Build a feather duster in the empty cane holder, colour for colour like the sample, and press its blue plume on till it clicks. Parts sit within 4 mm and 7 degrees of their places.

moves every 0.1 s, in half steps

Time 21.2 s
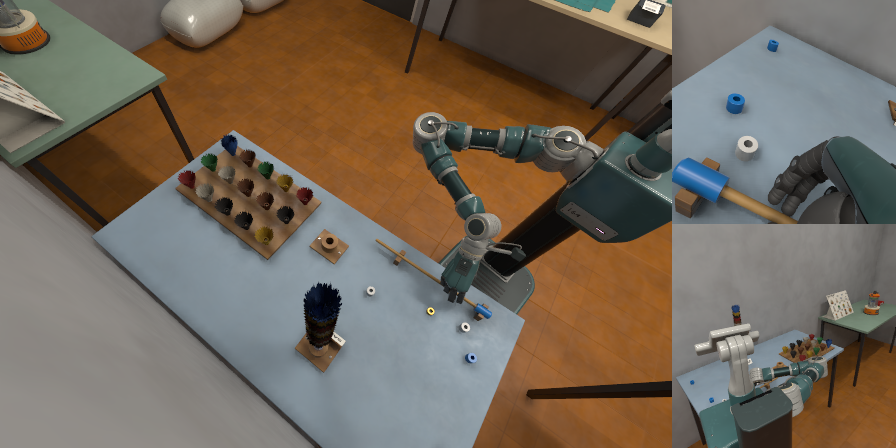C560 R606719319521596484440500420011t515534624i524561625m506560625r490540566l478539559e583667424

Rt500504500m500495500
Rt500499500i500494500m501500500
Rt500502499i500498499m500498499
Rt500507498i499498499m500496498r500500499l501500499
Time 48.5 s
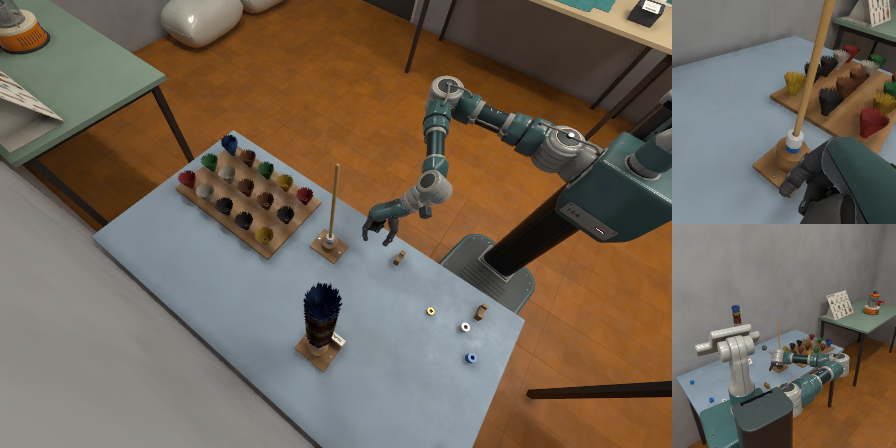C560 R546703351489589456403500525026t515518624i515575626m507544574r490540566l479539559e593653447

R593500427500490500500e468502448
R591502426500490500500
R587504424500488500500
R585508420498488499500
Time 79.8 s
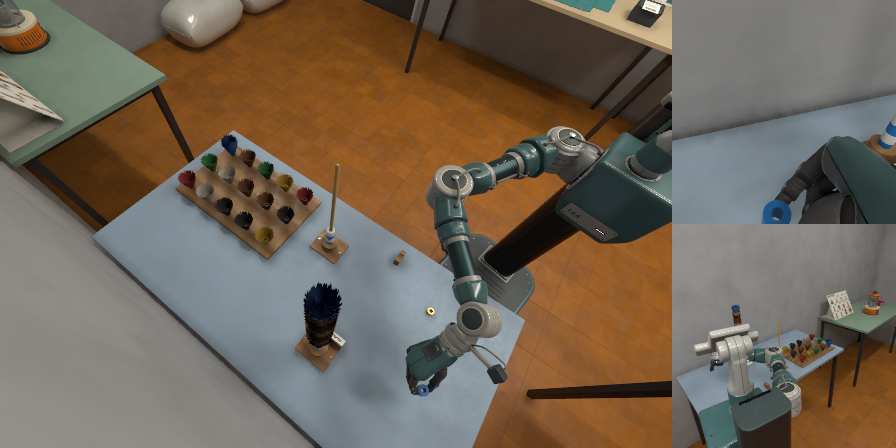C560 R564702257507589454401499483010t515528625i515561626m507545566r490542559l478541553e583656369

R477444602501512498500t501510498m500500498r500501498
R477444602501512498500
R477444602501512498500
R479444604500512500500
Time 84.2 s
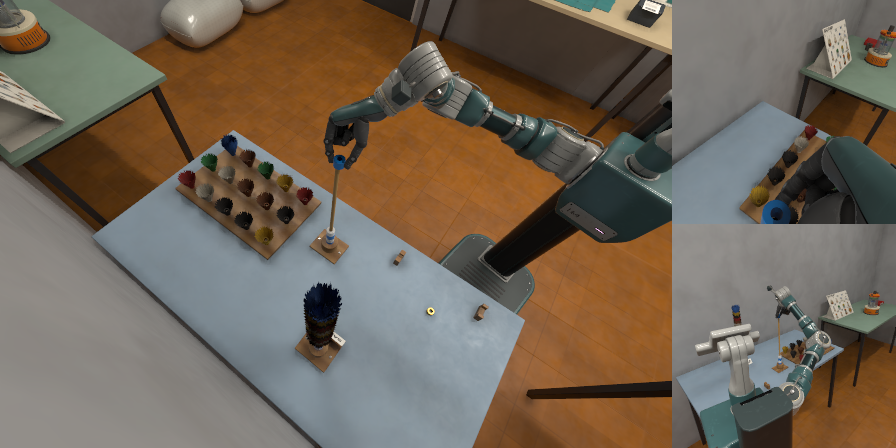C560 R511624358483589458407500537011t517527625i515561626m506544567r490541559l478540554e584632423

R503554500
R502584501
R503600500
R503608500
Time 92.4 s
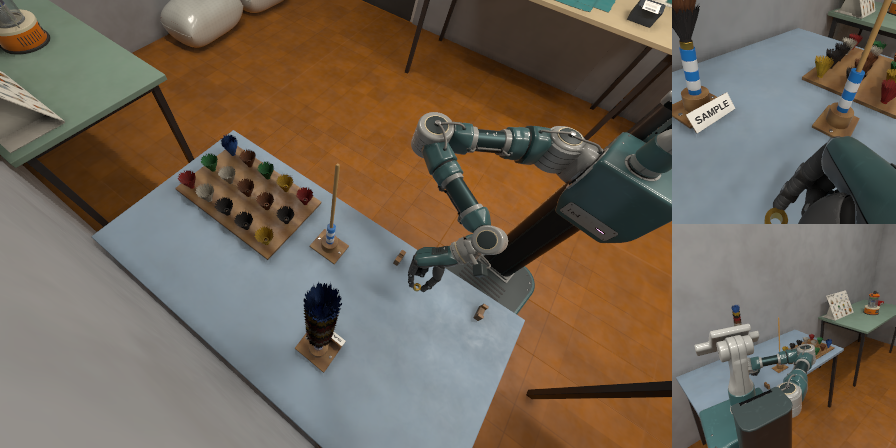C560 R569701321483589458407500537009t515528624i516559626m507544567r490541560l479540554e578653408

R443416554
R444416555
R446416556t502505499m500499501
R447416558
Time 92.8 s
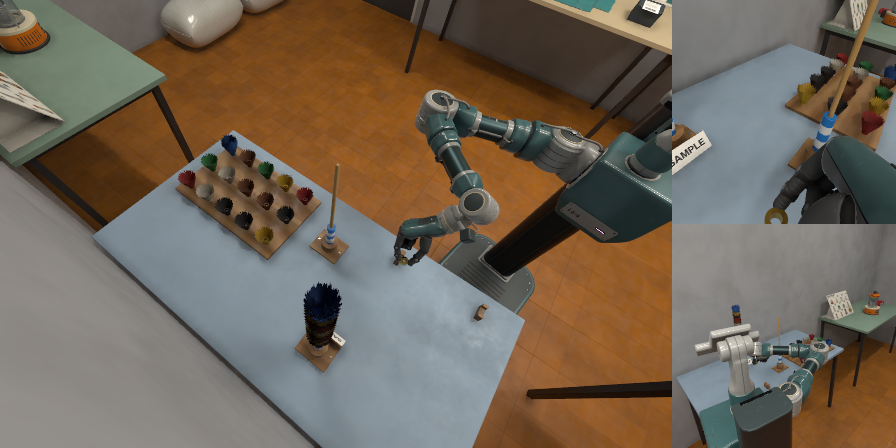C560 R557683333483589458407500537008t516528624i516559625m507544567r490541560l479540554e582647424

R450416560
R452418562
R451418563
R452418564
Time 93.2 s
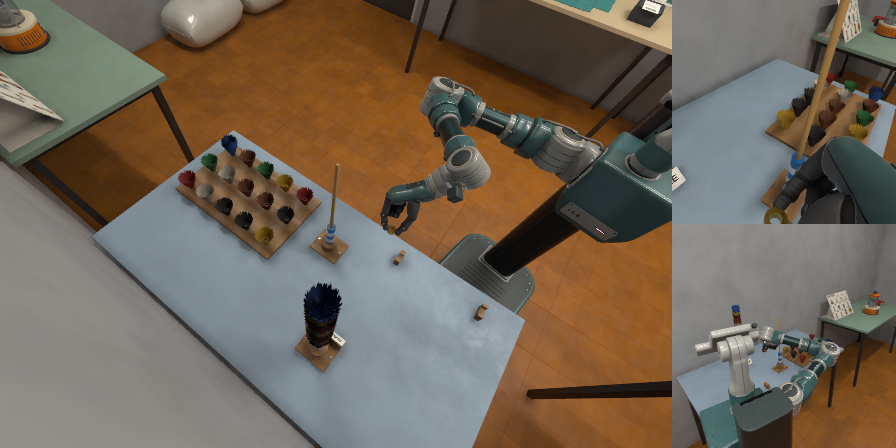C560 R546666346484589457407501537008t517528625i516559625m507543568r490541560l479540554e586644436

R454418566
R454418566
R453418563e516484524
R452418562e511484515
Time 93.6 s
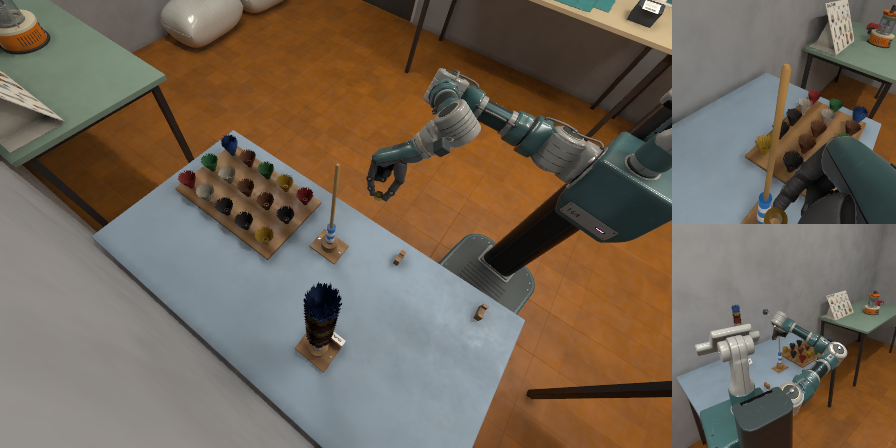C560 R535649359484589457407501537008t517528625i516559625m507543568r490541560l479540554e590642442

R449414556
R445414545
R439414524
R434420503
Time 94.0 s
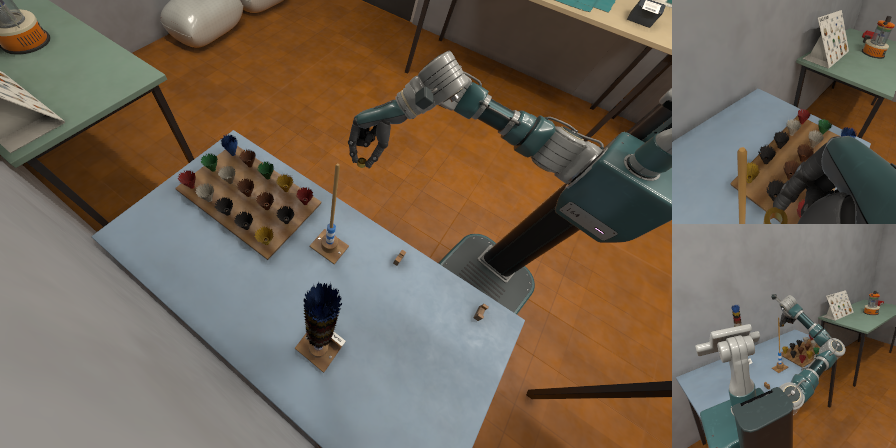C560 R524633367484589457407501537008t517528625i516559625m507543568r490541560l479540554e589637439

R440434487t501507498i501493498m500500499
R455450482t501508498r499501499l500500499
R473470485t501509498i501492498m500501498r499501498
R490486494500502503500t501507499m500501498l500501498
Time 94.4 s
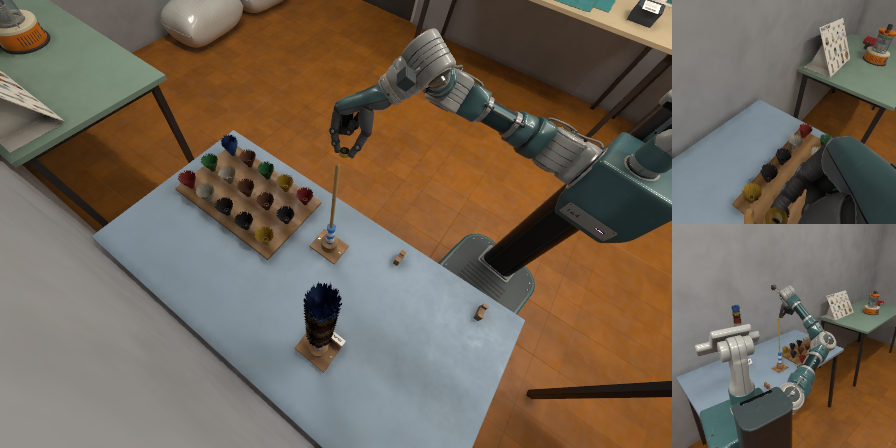C560 R513623364484589457407501537008t517529624i516559626m507544566r490541559l478541553e586631428

Rt500504500i500495499l500500499
Rm500500501r500500501l500500501
R504498498
Rt501506498m500499502
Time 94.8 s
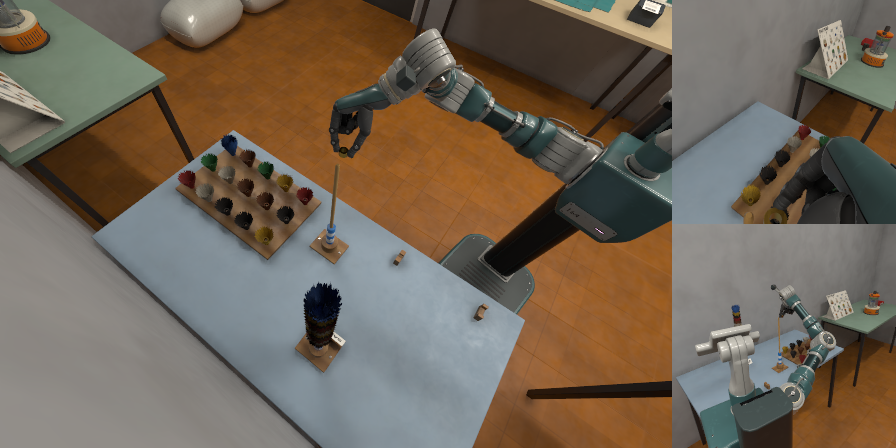C560 R513623365483589458407500537009t517528625i516559626m507544566r490541559l478541554e586631428

hold
R504498498
hold
hold
hold
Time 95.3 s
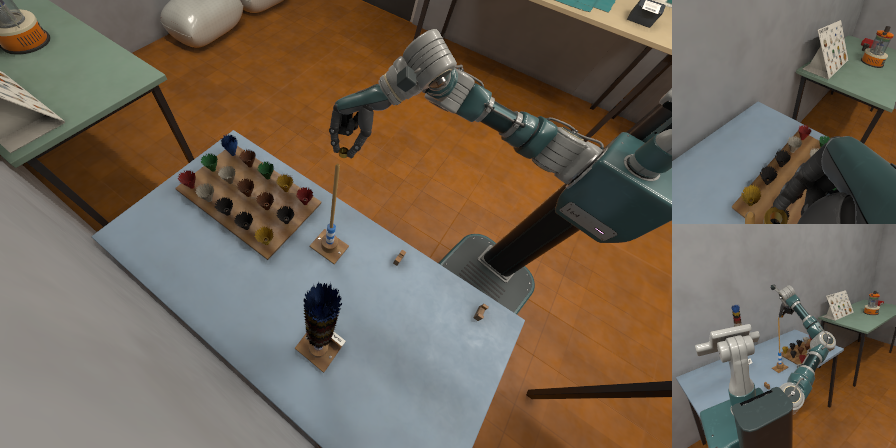C560 R513623364483589458407500537008t517528624i516559626m507543568r490541559l478541554e586630428

R499498486502500504500t500504499i501494498r500500501l501499501
R495498472505500507500
R493498468505500507500
R496498478503500505500
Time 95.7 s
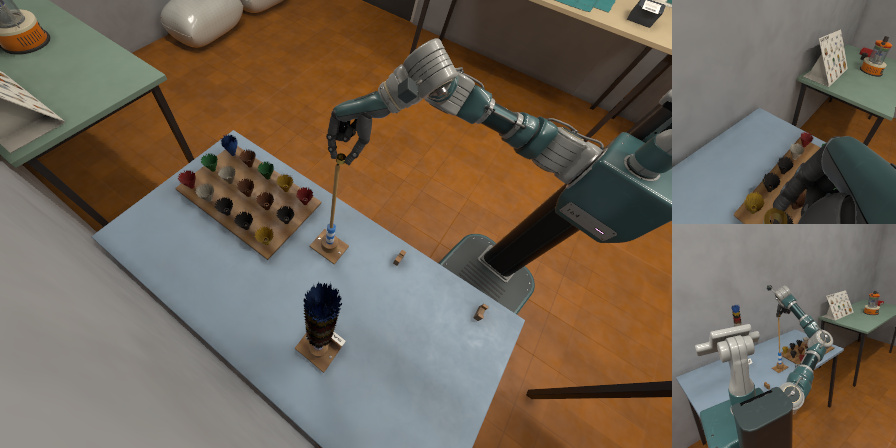C560 R512622359480589460407495537008t517528624i516558626m507544568r490541560l479540555e585630425

R498502490
R498506499
R500508500
R500508500
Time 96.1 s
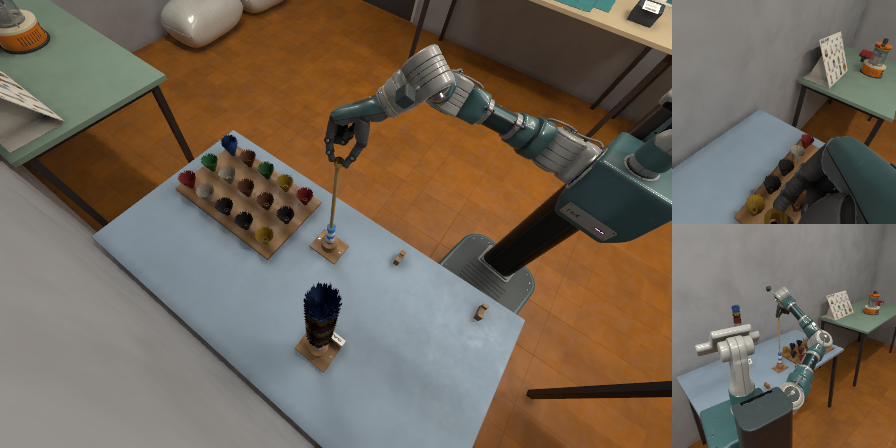C560 R511624359479589460407495537008t517528624i516558626m507544568r490541560l479540555e584630424

R503508500
R504508501
R504504501
hold
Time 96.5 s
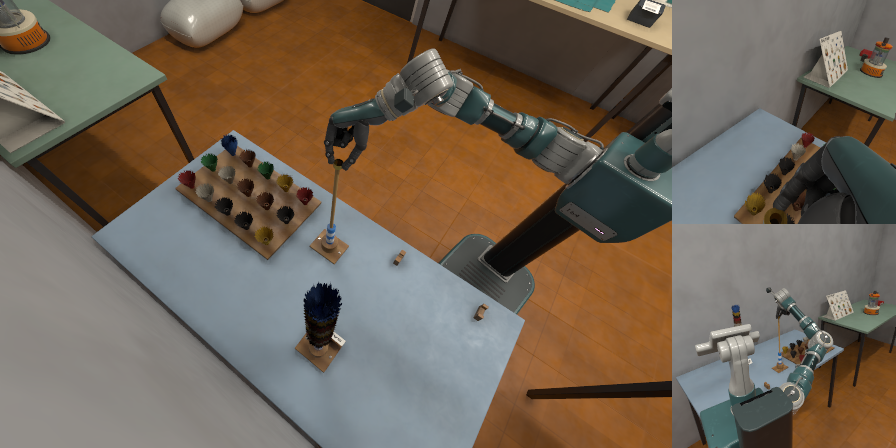C560 R511626359479589460407495537008t517528624i516558626m507544568r490541560l479540555e584631425

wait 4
R504498501
hold
hold
hold
R503522500
R503548500
R502576501
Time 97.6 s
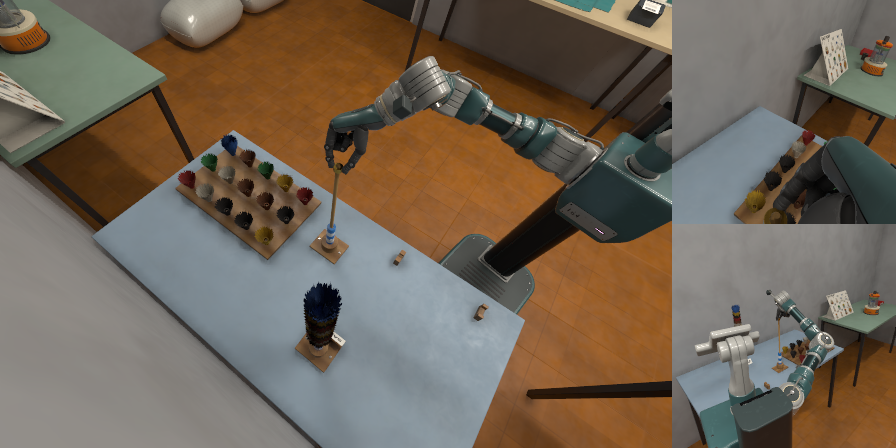C560 R511629359479589460407495537008t517528624i516558626m507544568r490541560l479540555e585633427

R503592500
R503602500
R503604500e511532536
R503604500
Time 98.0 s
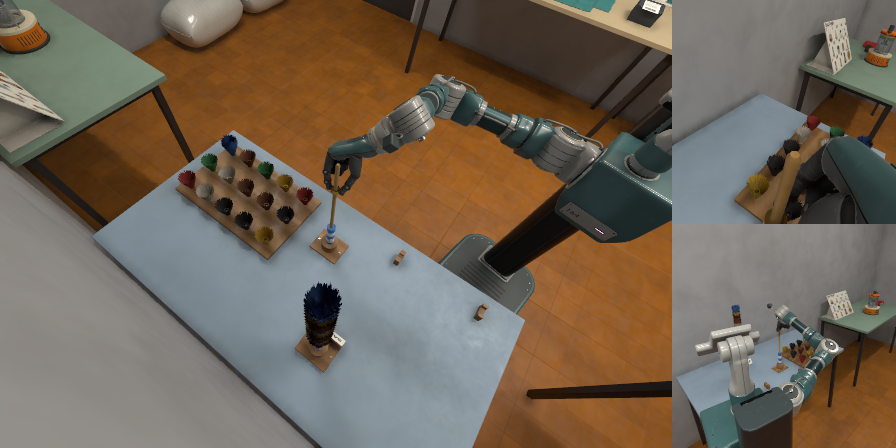C560 R511652359479589461407495537008t517528624i516558626m507544568r490541560l479540555e586641434

R504604498
R503606500
R503604500
R503598500
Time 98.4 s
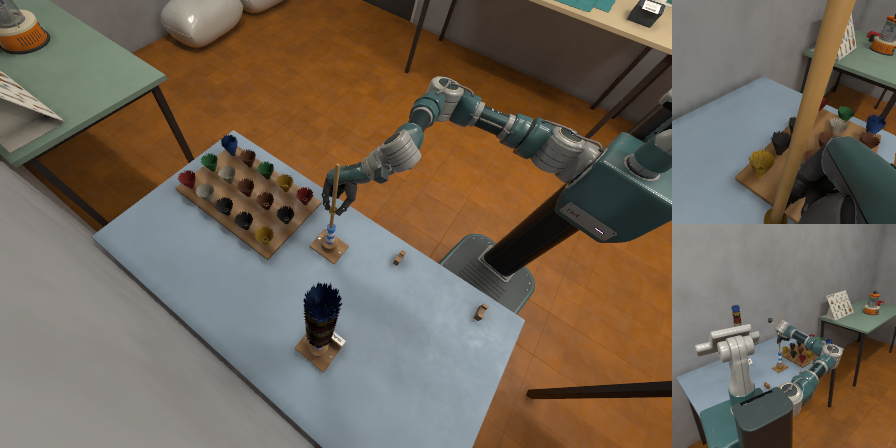C560 R511674359479589460407495537008t517528624i516558626m507544568r490541560l479540555e588647439

R503590500
R503570500
R503548500t500504499i501496499
R503522500t500501500i500499500
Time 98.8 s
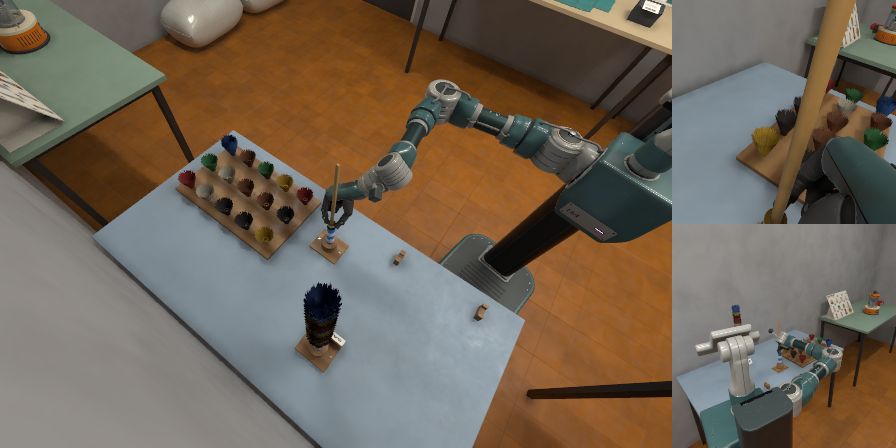C560 R511689359479589460407495537008t517528624i516558626m507544568r490541560l479540555e588650440

Rt500499500i500501500
Rt500499500i500501500
Rt500498500i500502500
Rt500498500i499502500
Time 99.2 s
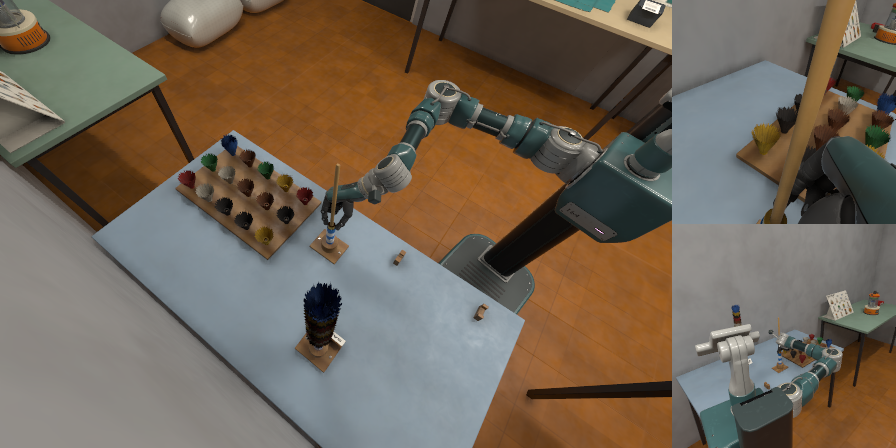C560 R511691359479589460407495537011t517526625i516560626m507544568r490541560l479540555e588651440

Rt500495500i499507500m500500501r500500501l500500501
Rt499495500i499510500m500500502r500500502l500500502
Rt499498500
Rt499501500m500500502r500500502l500500502
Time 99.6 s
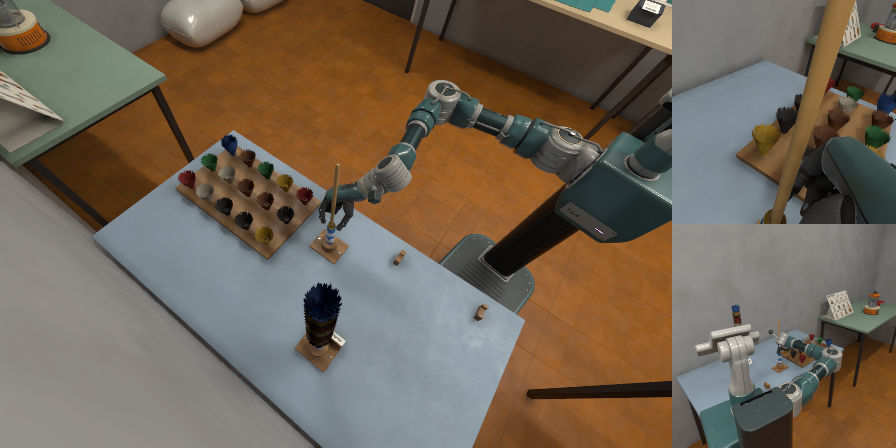C560 R511691359479589460407495537020t516521625i515569626m507544569r490541562l478540557e588651440

Rm500500502r500500502
Rt499501500m499500502r500500502l500500502
Rm499500502r500500502
Rm500500502l501500501
Rm500500502r500499501l501499501
Rm500500502r500499501
hold
R506496502
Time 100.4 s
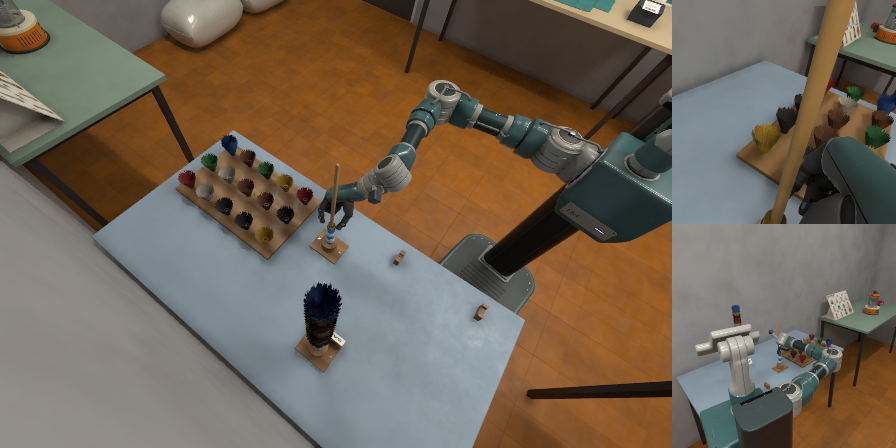C560 R511691359479589460407495537020t515523625i515571626m506543574r490540566l479539560e588651440

R510492516
R515484534
R520480547
R520480547
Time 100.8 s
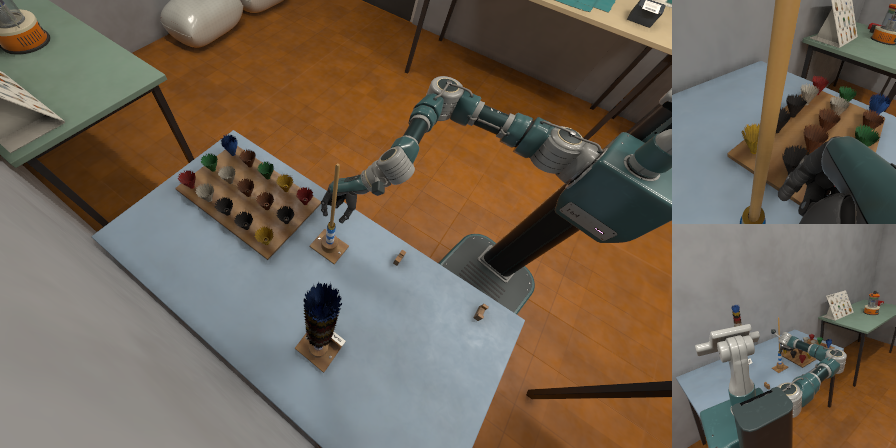C560 R513688365479589460407495537020t515523625i515571626m506543574r490540566l479539560e592650445

R513488530
R506494511500498500500
hold
hold
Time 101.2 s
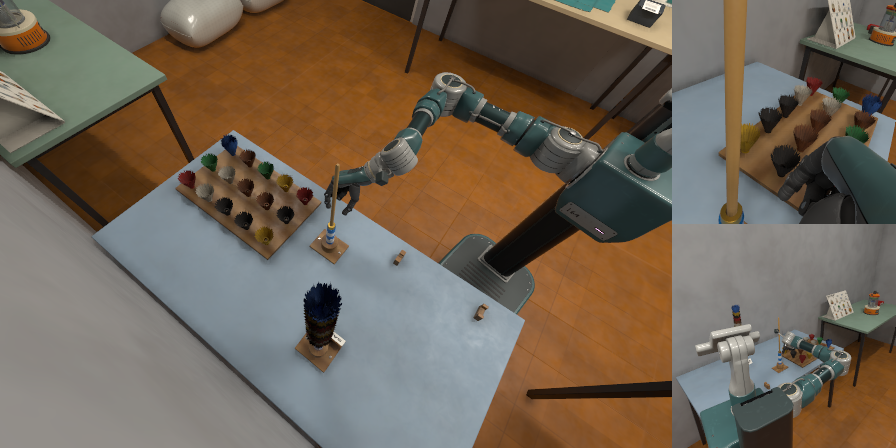C560 R515687369479589460407495537020t515523625i515571626m506543574r490540566l479539560e594650449

hold
B500497500
B500493500
B501489500
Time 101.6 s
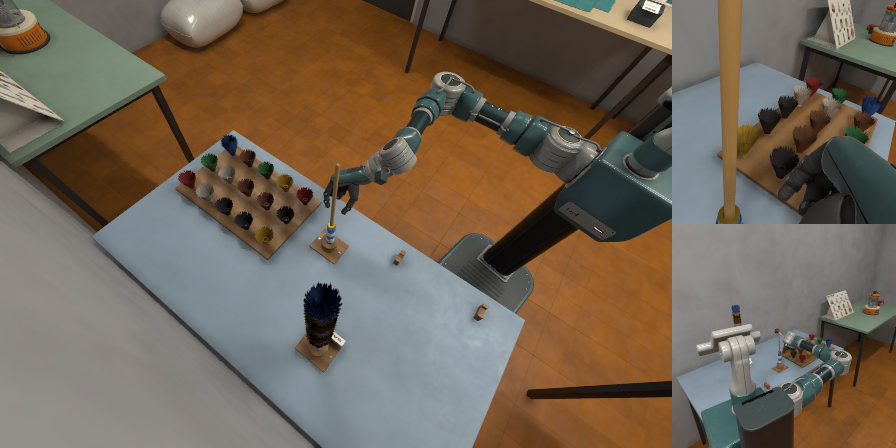C560 R514686370479589460407495537020t515523625i515571626m506543574r490540566l479539560e593650449

B501484500
R503500500 B502479500
B502475500
B502471500
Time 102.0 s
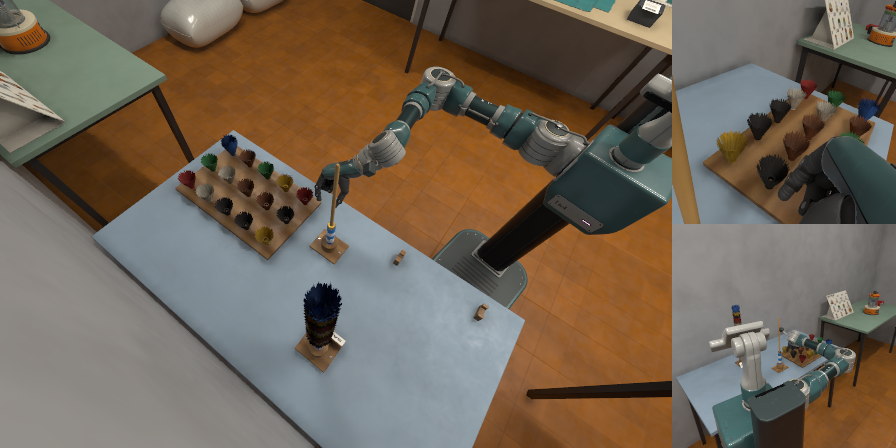C560 R507687376479589460407495537020t515523625i515571626m506543574r490540566l479539560e587650455

B502467500
B502464500
B503460500
B503457501
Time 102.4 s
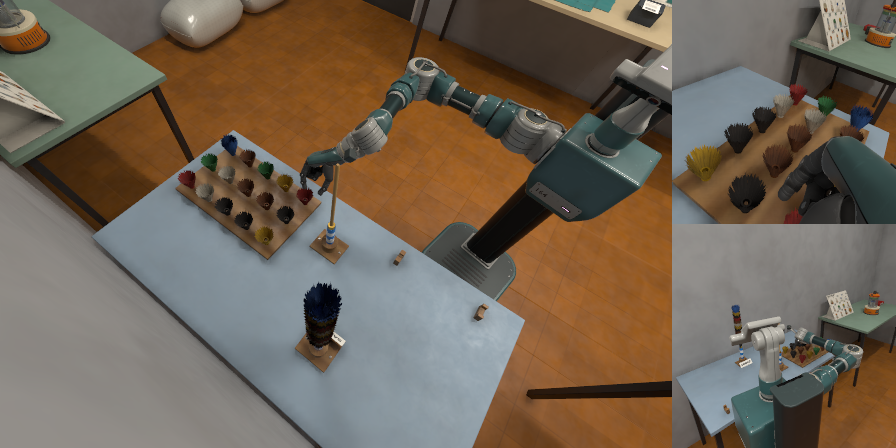C560 R497687385479589460407495537020t515523625i515571626m506543574r490540566l479539560e576650465

B503454501
B503452500
B504450500
B504449500
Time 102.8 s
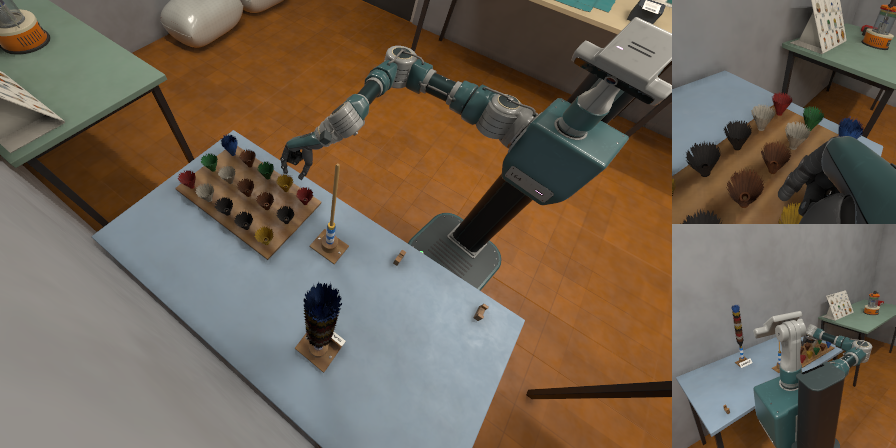C560 R480687400479589460407495537020t515523625i515571626m506543574r490540566l479539560e561650478

B504448500
B503447500
B503446501
B504446501
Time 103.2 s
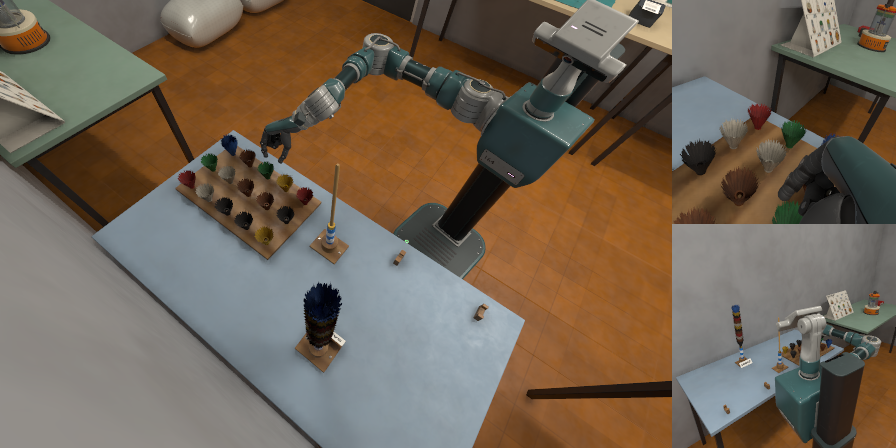C560 R466687413479589460407495536020t515523625i515571626m506543574r490540566l479539560e545650493

B504447500
B504448500
B503450500
B503451500
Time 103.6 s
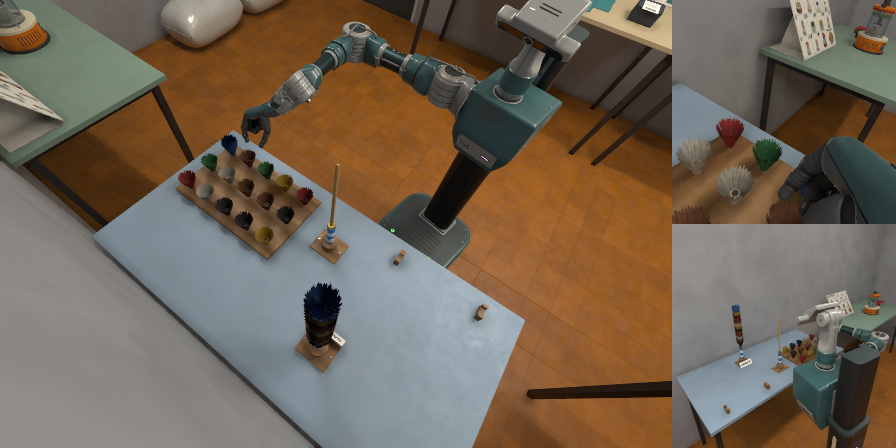C560 R447687430479589460407495536020t515523625i515571626m506543574r490540566l479539560e528650508

B503453500
B504456501
B503459500
B503462500
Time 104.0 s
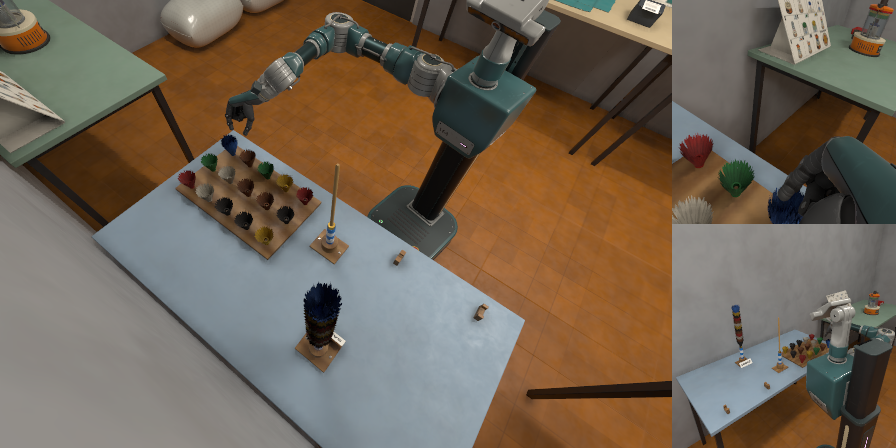C560 R434687442479589460407495536020t515523625i515571626m506543574r490540566l479539560e514650521

B502465500
B502469500
B502473500
B502477500
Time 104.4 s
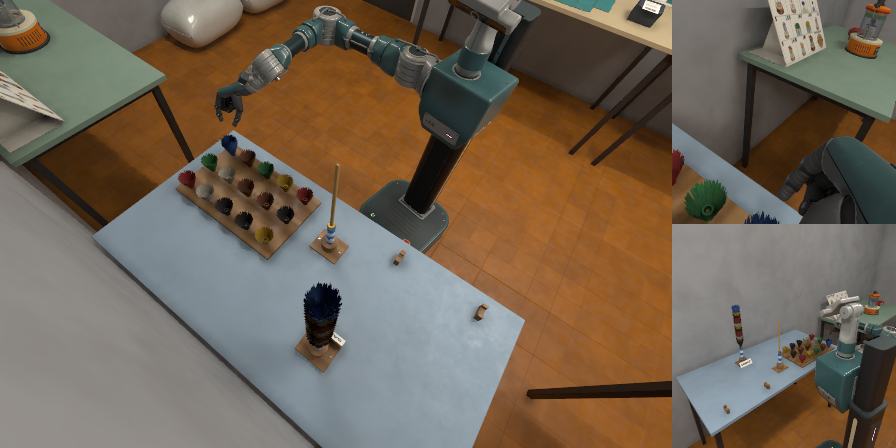C560 R425687450479589460407495536020t515523625i515571626m506543574r490540566l479539560e504650530

B501481501
B501486500
B500491500
hold
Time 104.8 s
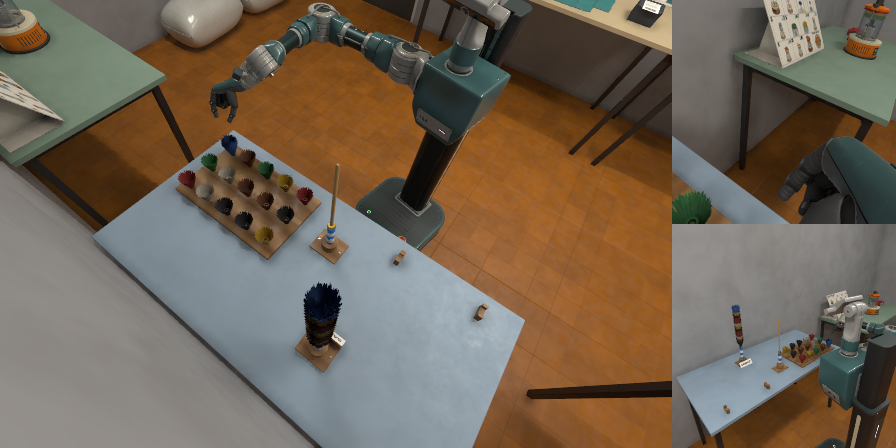C560 R420687454479589460407495536020t515523625i515571626m506543574r490540566l479539560e500650534

hold
hold
hold
hold
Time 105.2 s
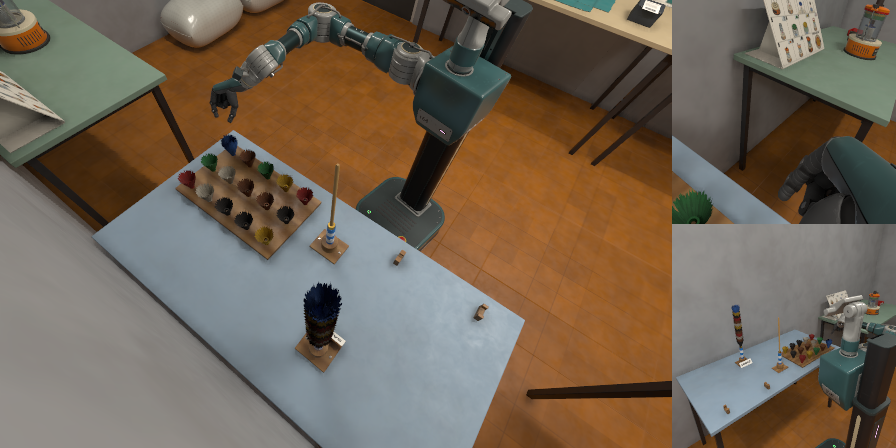C560 R421687454479589460407495536020t515523625i515571626m506543574r490540566l479539560e500650534

R513498482500496500500t500497500i500503500
R528494458500490500500t500492500i500508500
R545494433500484500500t500487500i500513500
R556498418498480499500t500487500i500513500
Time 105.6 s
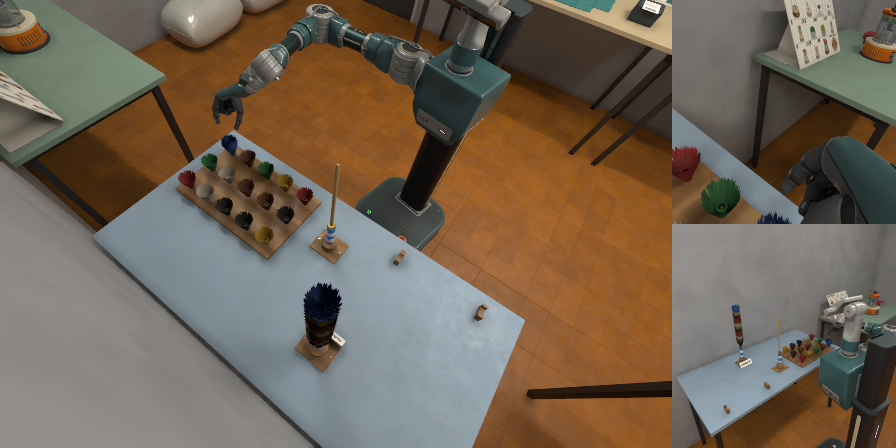C560 R427686444483589458404495528035t515513625i515582626m506543574r490540566l479539560e498650532

R562502408500476497500
R565506405500476497500
R566510404501476498500
R566512406500476500500
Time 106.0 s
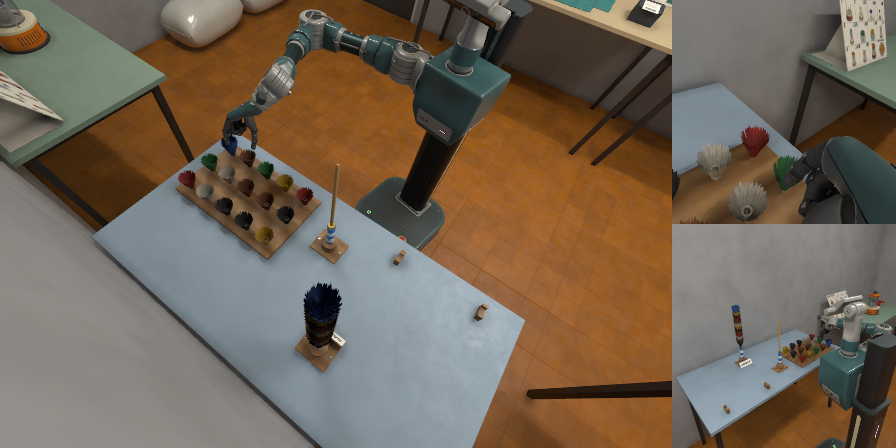C560 R439688426491590457401497514044t515507625i515587626m506543574r490540566l479539560e493651523

R566514406498476499500
R566518406497476497500e477498448
R566524409500476497500e478498443
R566526409500474497500e481502440
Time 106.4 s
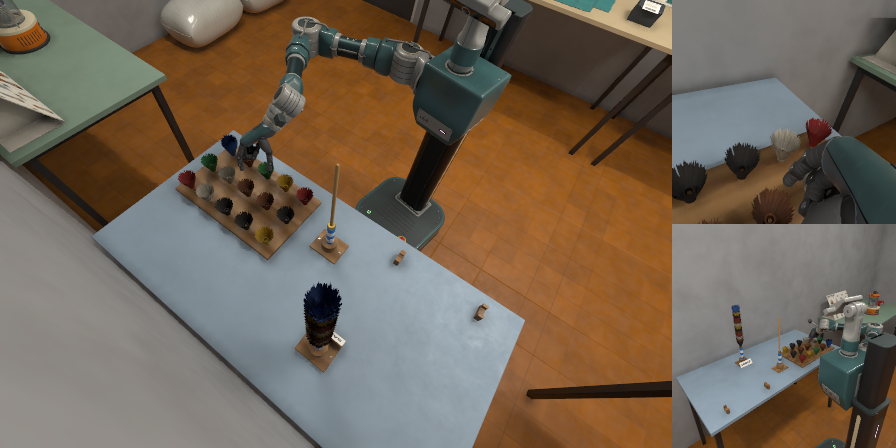C560 R454693404501590455400498494044t515506625i515587626m506543574r490540566l479539560e488651512

R566530409500476497500
R565532411498476499500
R564536415498476499500
R561538421498476499500
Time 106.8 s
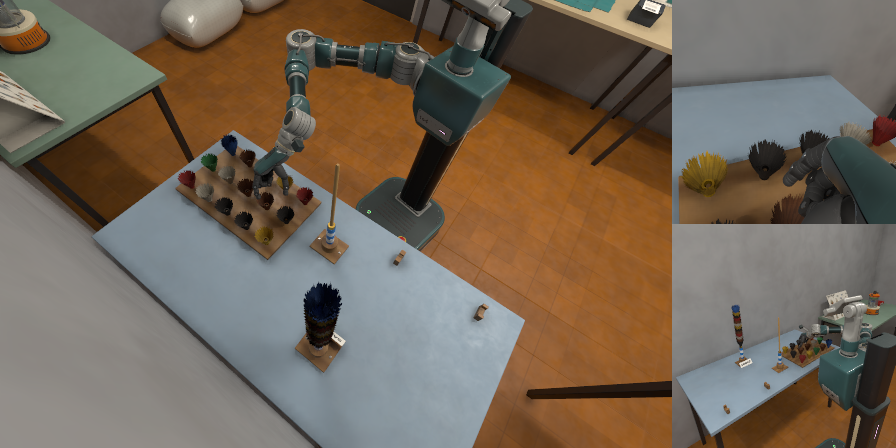C560 R466699387509589456402500478044t515506625i515587626m506543574r490540566l479539560e485654498

R552534434500482500500
R539528452500486500500
R522514474
hold
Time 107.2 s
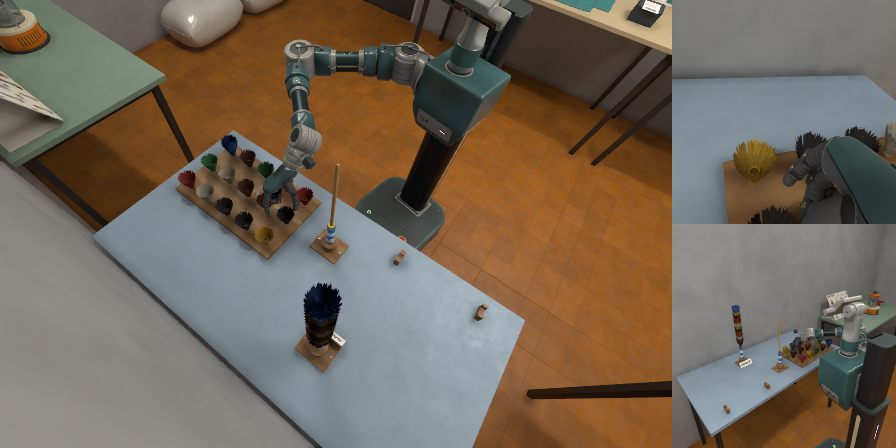C560 R474705377514589457405500468044t515506625i515587626m506543574r490540566l479539560e484657488

hold
hold
R508510507
R514522512
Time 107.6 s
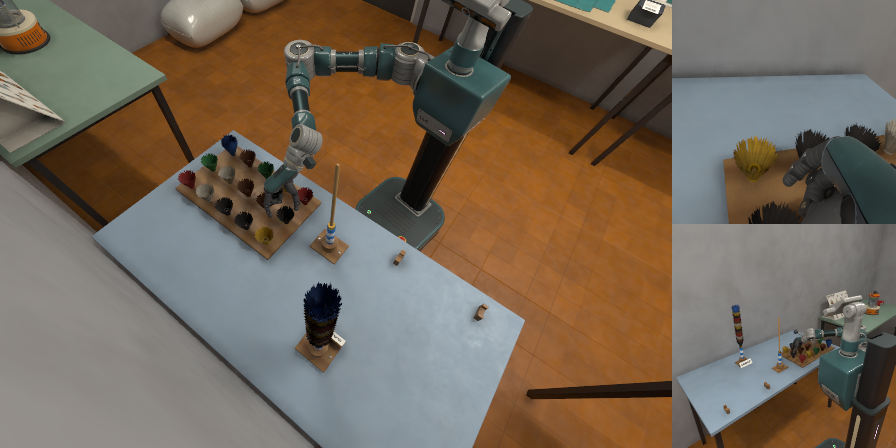C560 R475707378514589457405500468044t515506625i515587626m506543574r490540566l479539560e484657489

R512530511
R507530504
R503520500
hold
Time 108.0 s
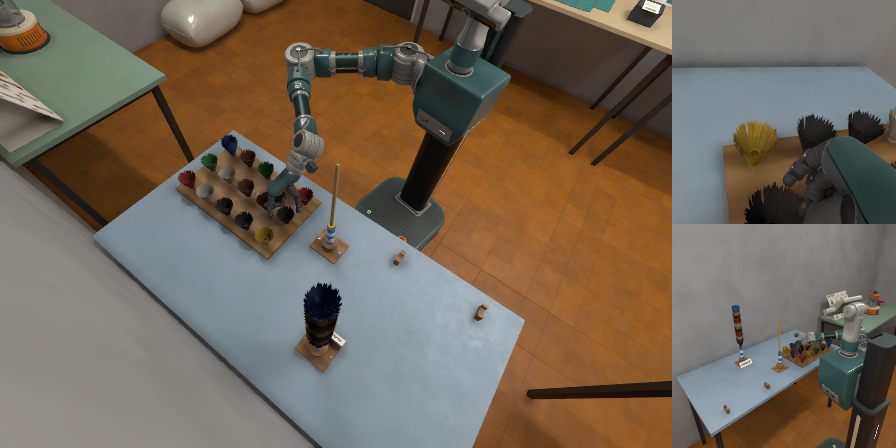C560 R475712378514589457405500468044t515506625i515587626m506543574r490540566l479539560e484660490

hold
Rt500503500
Rt500508500i500495500
Rt500510500i500491500
Rt500504500i500491500
Rt500502500i500497500
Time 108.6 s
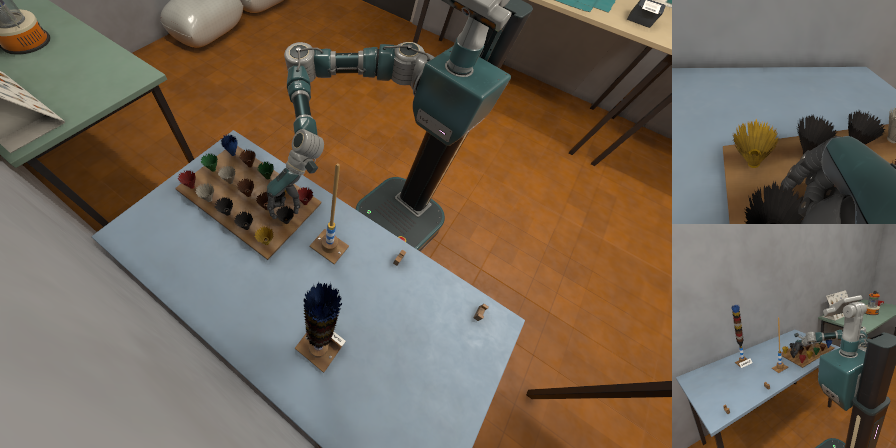C560 R475712378514589457405500468033t515514625i515580626m506543574r490540566l479539560e484660490

Ri500499499
R503496500t500503499m500500498r500500498l500501498
R503478500t500504499i500497499m500500497r500500497
R506454500500498500500i500496500m500500497r500500497l500500497
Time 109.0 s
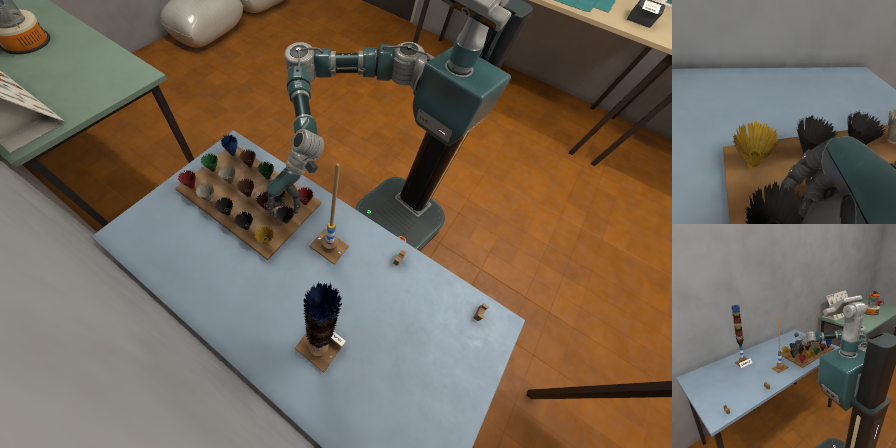C560 R475711378514589457405500468032t515515624i515580625m506543573r490540565l479539559e484659490

R517424499500494500500m500500497r500501498l500500498e498462506
R530406497500490500500i501496500
R537394495500490500500
R538394493500490500500t500504500r500500499
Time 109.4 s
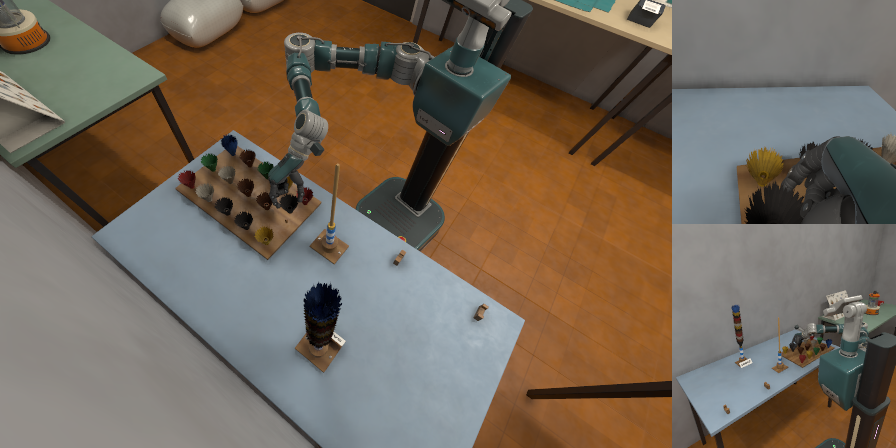C560 R479695378516589457407500464032t515515624i515579625m506543570r490541562l478540556e484651490

R538390490500488500500
R538392490500488500500
R538390490500488500500
R536392489500488500500e506448481
